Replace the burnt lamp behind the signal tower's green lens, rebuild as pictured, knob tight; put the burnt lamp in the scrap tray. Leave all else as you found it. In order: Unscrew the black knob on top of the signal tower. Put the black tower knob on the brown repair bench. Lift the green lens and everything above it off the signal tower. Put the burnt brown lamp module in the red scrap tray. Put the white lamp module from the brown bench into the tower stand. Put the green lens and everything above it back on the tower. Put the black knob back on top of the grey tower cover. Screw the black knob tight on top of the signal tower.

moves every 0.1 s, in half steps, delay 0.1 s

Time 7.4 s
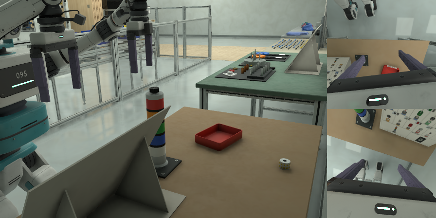C518 R426554454500600500467500406128e378521407 L478553530500600500533500594128e437519584

hold
R500494500 L500494500
R500480500e500482500 L500480500e500482500
R500464500e500464500 L500464500e500464500
R500454500e500456500 L500454500e500456500
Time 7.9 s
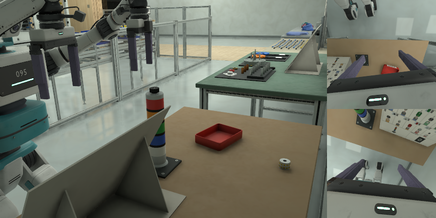C518 R426551454500600500467500406128e378519408 L478550530500600500533500594128e437517584

R500454500e500456502 L500454500e498456498
R500458500e500458502 L500458500e498458498
R500470500e500466498 L500468500e502466502
R500486500e501480496 Le503480507
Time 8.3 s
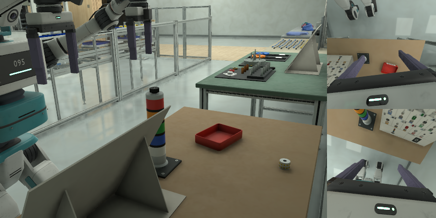C518 R426541454500600500467500406128e378507408 L478539530500600500533500594128e437506584

hold
hold
R500498500 L500498500
hold
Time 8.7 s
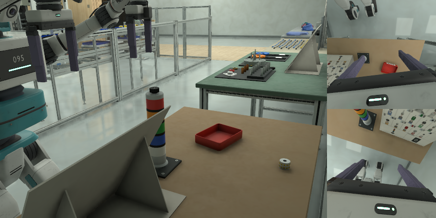C518 R426541454500600500467500406128e378507407 L478539530500600500533500594128e437505585

hold
B506500501
B519500502
B533500503
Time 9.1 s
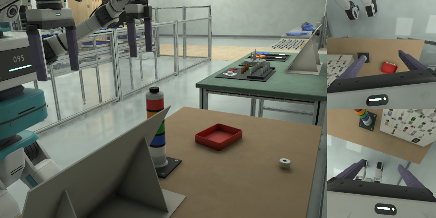C518 R429540454500600500467500406128e382507406 L480539530501600500533500594128e440505584

B545500504
B553500505
B558500505
B560501505
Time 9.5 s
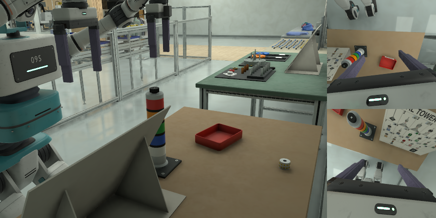C518 R452540447500600500468500405128e404507400 L502539524500600500532500595128e461505578

B558501505
B552500505
B542500504
B531500503
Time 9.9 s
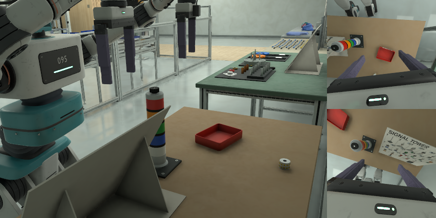C518 R475541441500600500470500405128e428507393 L524539519500600500530500595128e482505572

B518500502
hold
hold
B500500500
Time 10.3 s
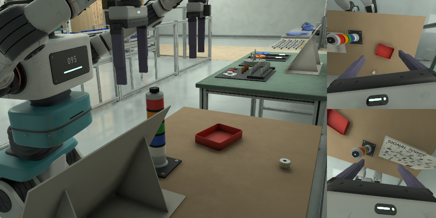C518 R479540440500600500470500405128e433507392 L528539518500600500530500595128e486505571

B504500491
B508500475
L501500496 B512500459
R499500496 B514499452
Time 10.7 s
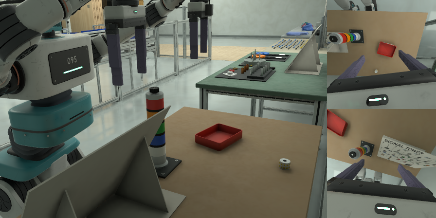C518 R478540433500600500463500407128e428507388 L532539508500600500536500593128e493505563

B513499457
B508500472
hold
R499498506 L499500506
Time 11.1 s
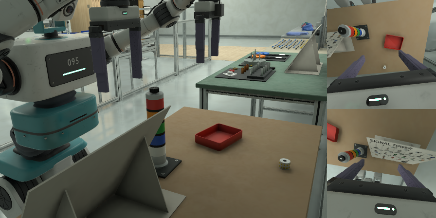C518 R475541423500600500455500411128e421507383 L536539492500600500545500589128e502505552

hold
hold
hold
hold
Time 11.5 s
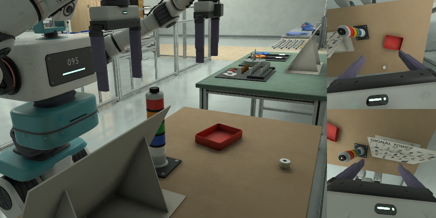C518 R475540424500600500455500411128e421507384 L535539494500600500544500590128e502505552

hold
R490502497500498500460 L485502492500506500460e495492503
R477506491500494500460e476494484 L466504481500514500460e491484505
R456508481500490500460e451488475 L442508467500524500460e485474506
R441512475500486500500e432486468 L422514456500532500500e481468503
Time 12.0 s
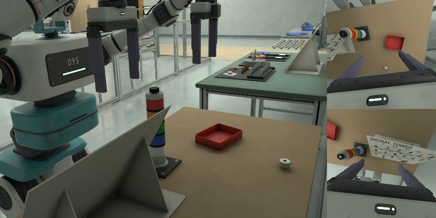C518 R471541423500600500458500409118e416506381 L530540491500600500551500586125e500501553

R433514472500484500469e424488466 L412518453500536500460e486476496
R435514472500484500500e425490473 L410520450500538502464e494490487
R452510481502488502500e444494482 L412522451500538502500
R472506488502494502500e467496491 L412524451500538502500
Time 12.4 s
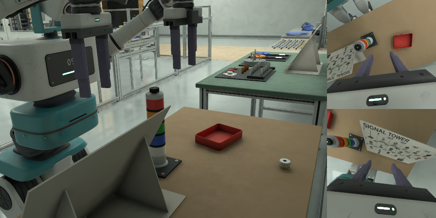C518 R457544417501600500469500405076e400504374 L511544480501600500573499568056e498498550

R489502494 L416530453500538502500
L423536458500534502500
R500500500 L450538472498524502500
L476534486498512502500
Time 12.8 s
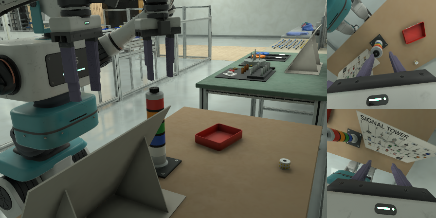C518 R455545416500600500471500404076e398503374 L495550471500600501587499549056e498498544

L492520497
L498506500500502500500
hold
hold
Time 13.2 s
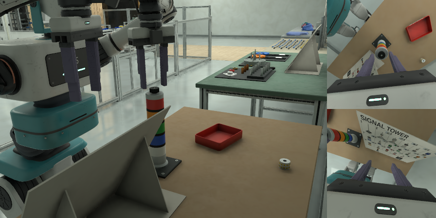C518 R455545416500600500470500404076e398503374 L492555470500600500590500543056e499500543

L502508500500500502486
L502514500
L502518500
L500516498
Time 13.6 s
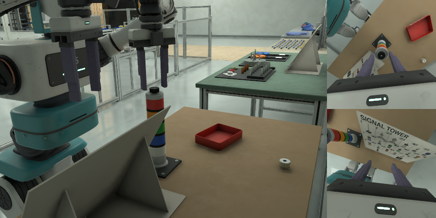C518 R455545416500600500470500404076e398503374 L492557470499600500590501543056e500502544

hold
L500502500
L500500500500500500482
hold
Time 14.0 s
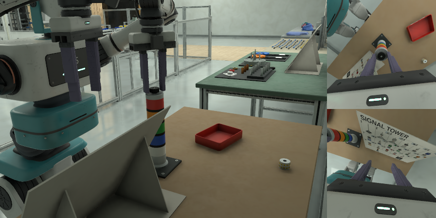C518 R455545416500600500470500404076e398503374 L492559469500600500590500543042e500502543

hold
hold
L500500500500492500494
L500500500500456500500e491484503
L500500500500416500500
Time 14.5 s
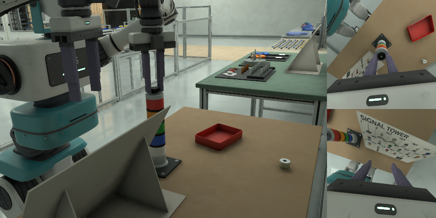C518 R455545416500600500470500404076e398503374 L492559469499600500589500545029e500502543

L500500500500398500500
L500500500500396500500e481472503
L500500500500396500500
L500500500502396500500
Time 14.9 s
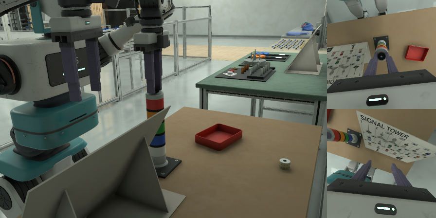C518 R455545416500600500470500404076e398503374 L492559470500600500529501596029e496495545

L500500500502396500500e478470499
L500500500500396500500
L500500500500396500500
L500500498502396500500e474470496
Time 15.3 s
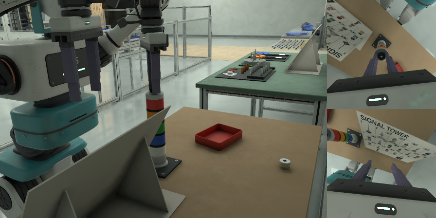C518 R455545416500600500470500404076e398503374 L492559470500600500460500592029e493490545

L500500498502396500500
L500500498500396500500
L500500498500396500500e469470493
L500500498500396500500
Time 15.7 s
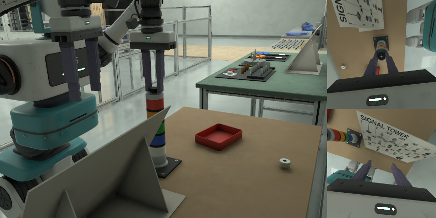C518 R455545416500600500470500404076e398503374 L492558470499600500403500526029e485482544

L500500498500396500500
L500500498502396500500
L500500498502396500500e483488491
L500500498500396500500e494496497
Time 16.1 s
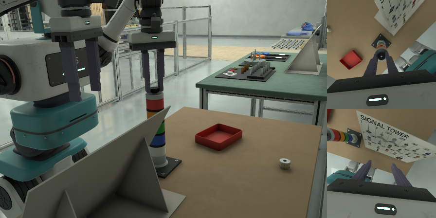C518 R455545416500600500470500404076e398503374 L492558470499600500414500449029e480478542

L502500498500396498500e502500500
L502500498500396498500e506504501
L502500498500396498500e504504501
L502500498500396500500e500500500
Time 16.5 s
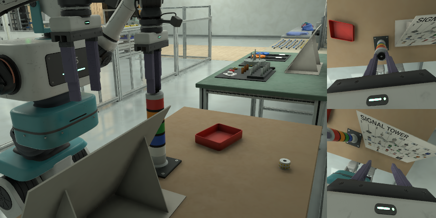C518 R455545416500600500470500404076e398503374 L492558470499600500467500406029e480478543

L502500498500396500500e498498498
L502500500502396500500e500500498
L502500500502396500500e502502498
L502500500502402500514e496498497
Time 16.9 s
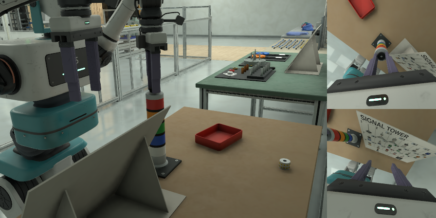C518 R455545416500600500470500404076e398503374 L492558470499600500545500411029e480478543

L502500500502436500506
L502500500502480500500
L502500500500536500500
L502500500500582500500
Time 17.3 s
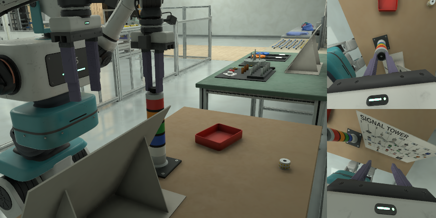C518 R455545416500600500470500404076e398503374 L492558470500600500581500442029e479477542

L500502502502602500500
L500500500500604500500
L500500500500602500500
L500500500500602500500
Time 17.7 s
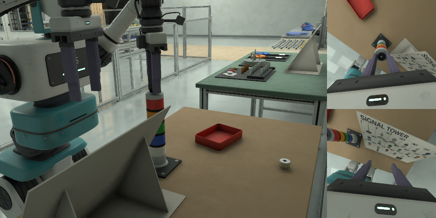C518 R455545416500600500470500404076e398503374 L492558470499600500515500401035e488485544

L500500500500602500500e524526504
L500500500500604500500
L498500500500604500500
L500500500500602500500
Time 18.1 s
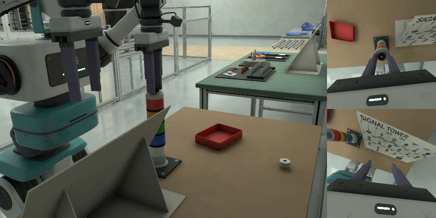C518 R455545416500600500470500404076e398503374 L492558470500600500440500420035e493491545

L500502500500602500500e518524501
L500502500500602500500
L500500500500602500500
L500500500500604502500e516524498
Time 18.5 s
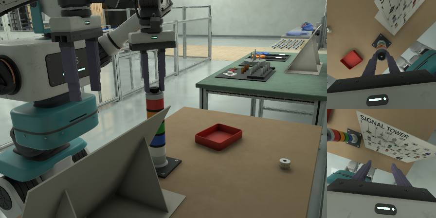C518 R455545416500600500470500404076e398503374 L492558470500600500401500486035e497497544

L500500500500604502500
L500500500500602500500
L500500500500602500500
L500500500500602500500e511520496
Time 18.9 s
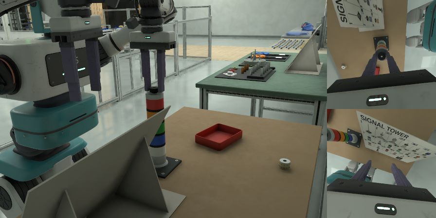C518 R455545416500600500470500404076e398503374 L492558470500600500421500561035e501503543

L500500500500604500500
L500500500500604500500
L500502500500602500500
L500502500500602500500e507518493
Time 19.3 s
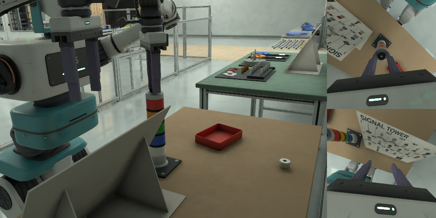C518 R455545416500600500470500404076e398503374 L492558470500600500488500599035e503508542

L498500500500604500500e500502498
L500500500500604500500e498496500
L500500500500602500500e500500498
L500500500500596500489e498496500
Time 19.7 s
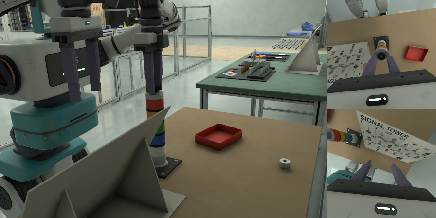C518 R455545416500600500470500404076e398503374 L492558470500600500562500578035e504509542

L500500500500562500500
L500500500500526500500
L500500500500508500500
hold
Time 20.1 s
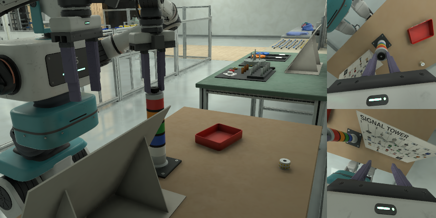C518 R455545416500600500470500404076e398503374 L492558470499600500588501548029e503509542

hold
hold
L500500500500500498494
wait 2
L500500500500456500500e493486503
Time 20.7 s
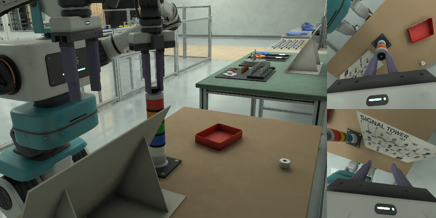C518 R455545416500600500470500404076e398503374 L492558470500600500588500548029e503509542

L500500500500412500500
L500500500500398500500
L500500500500398500500e487474504
L500500500500396500500
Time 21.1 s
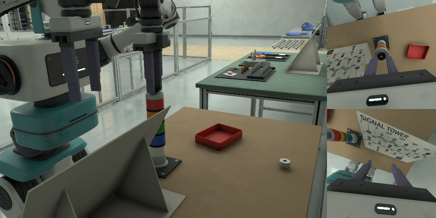C518 R455545416500600500470500404076e398503374 L492558470500600500534500594029e501504543

L500500500500396500500
L500500500502398500500e486474502
L500500500502398500500
L500500500500396500500
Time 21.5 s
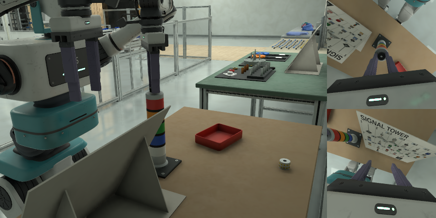C518 R455545416500600500470500404076e398503374 L492558470500600500457500590029e498498544

L500500500500396500500e482474501
L500500498500398500500
L500500498500398500500
L500500498500396500500e478470499
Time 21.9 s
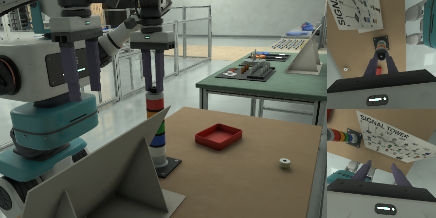C518 R455545416500600500470500404076e398504374 L492558470500600500405500533029e494493545

L500500498500396500500
L500500498500398500500
L500500498500398500500e474472496
L500500498500396500500
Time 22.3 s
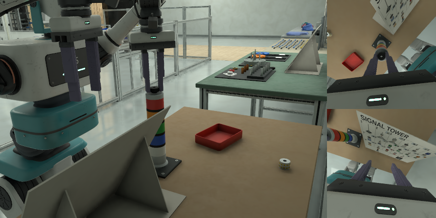C518 R455545416500600500470500404076e398503374 L492558470500600500406500465029e491488545

L500500498500396500500
L500500498500398500500e469470493
L500500498500398500500
L502500498500398500500
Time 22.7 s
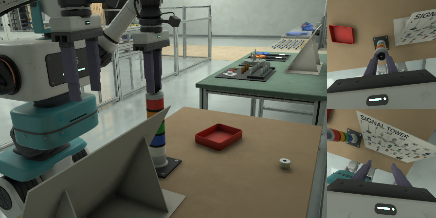C518 R455545416500600500470500404076e398503374 L492558470500600500469500405029e482480543

L502500498500398500500e481486493
L502500498500396500500e496498497
L502500500500396500500e502502500
L502500500500398500500e500500498
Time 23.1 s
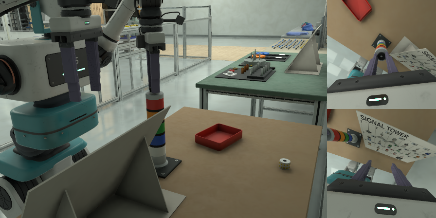C518 R455545416500600500470500404076e398503374 L492558470500600500546500411029e480478543

L502500500500404500515e500500498
L502500500500436500506
L502500500500480500500
L500500500500540500500
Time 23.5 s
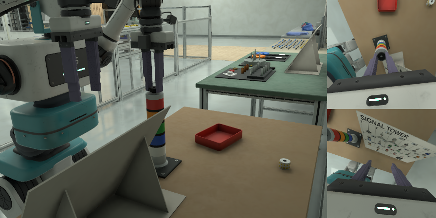C518 R455545416500600500470500404076e398503374 L492558470500600500582500442039e479478543

L498500500502588500500
L500500500502606500500
L500500500500608500500
L500500500500608500500
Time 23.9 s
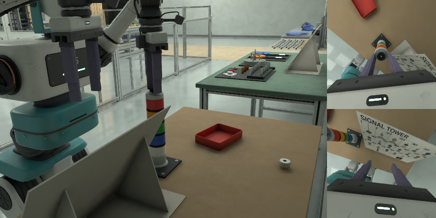C518 R455545416500600500470500404076e398503374 L492558469500600500520500402035e487484544

L500500500500610500500
L500500500500610502500e526528504
L500500500500608502500
L502500500498608500500
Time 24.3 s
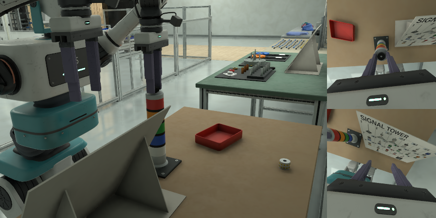C518 R455545416500600500470500404076e398503374 L492558469500600500441500419035e493491544

L500502500498608500500
L500500500500608500500e517524496
L500500500500608500500
L500500500500610500500
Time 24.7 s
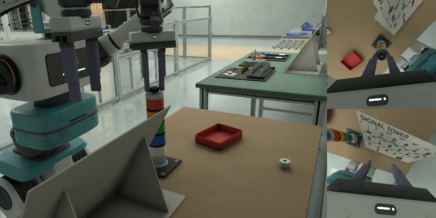C518 R455545416500600500470500404076e398503374 L492558469500600500401500490035e497497544

L500502500500610500500
L500500500500608500500e513522496
L500500500500608500500
L500500500500608500500
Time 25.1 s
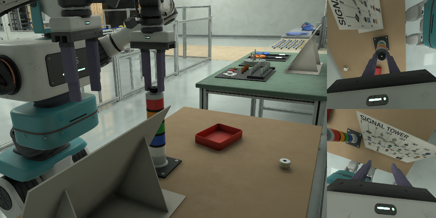C518 R455545416500600500470500404076e398503374 L492558470500600500419500559035e500502544

R500500500 L500502500500608500500
L500500500500610500500e509520493
L500500500500610500500
L500500500500608500500e505512495
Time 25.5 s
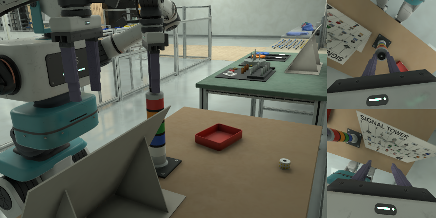C518 R455545416500600500470500404076e398503374 L492558470500600500490500599035e503507542

L500502500500608500500e500500500
L500500500500608498500
L498500500500610500500e498496500
L498500500500610500500
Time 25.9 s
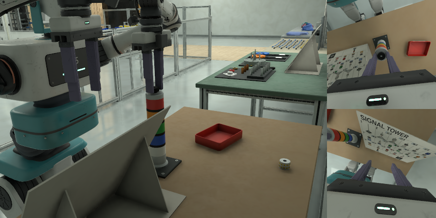C518 R455545416500600500470500404076e398503374 L492558469499600500575501567035e503509542

L500498500500602500489e504510499
L502500500500574500500
L500502500500542500500
L500500500500518498500
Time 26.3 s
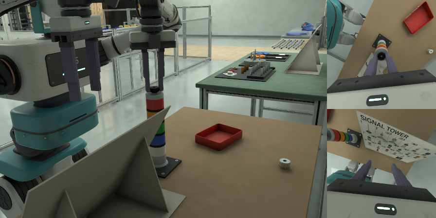C518 R455545416500600500470500404076e398503374 L492558469499600500599501516029e504511541

hold
L500500500500500500494
L500500500500500500500
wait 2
L500500500500454500500
L500500500500406500500e493480509
